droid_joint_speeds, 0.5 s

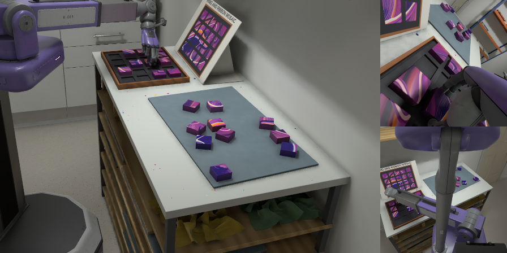R joints -62 82 187 -29 -106 116, 405 487 37, -11 -7 -99, 53 -85 0, 50, tips 15 13 122, 24 77 123, 6 77 123, -8 28 65, -17 31 57. Torso joints 695. Base. Camera 916 -1380 827, -15 85 -50, 98 20 5

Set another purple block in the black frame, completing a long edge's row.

[0.04, 0.08, -0.023, -0.04, -0.04, -0.10, 0.35, -0.001, -0.002, 0.000, 0.000, 0.010, 0.000, 0.000, 0.011, 0.000, -0.001, 0.003, 0.021, -0.004, 0.003, 0.023, 0.000, 0.000, 0.000, 0.000]
